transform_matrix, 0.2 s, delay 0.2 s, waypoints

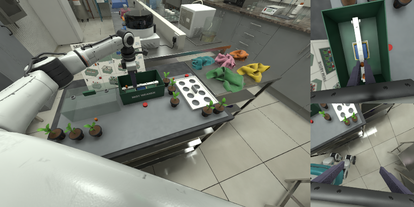R 272 -346 434, 0 0 -100, 0 -100 0, 128. L 592 287 94, 1 1 -100, -84 -54 -1, 13. Base. Head 16 52. Camera 142 21 529, 60 17 -78, 28 -96 0
right matrix: 1.000 -0.001 0.001 0.272 -0.001 -1.000 0.001 -0.346 0.001 -0.001 -1.000 0.434; gripper: 0.128
left matrix: 0.543 -0.840 0.008 0.592 -0.840 -0.543 0.006 0.287 -0.001 -0.010 -1.000 0.094; gripper: 0.013
base: 0.000 0.000 0.000
head: 0.280 0.899

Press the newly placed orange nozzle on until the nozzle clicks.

right matrix: 1.000 -0.001 0.000 0.272 -0.001 -1.000 0.000 -0.346 0.000 0.000 -1.000 0.434
left matrix: 0.543 -0.840 0.010 0.592 -0.840 -0.543 -0.005 0.287 0.010 -0.006 -1.000 0.079; gripper: 0.000
head: 0.277 0.898
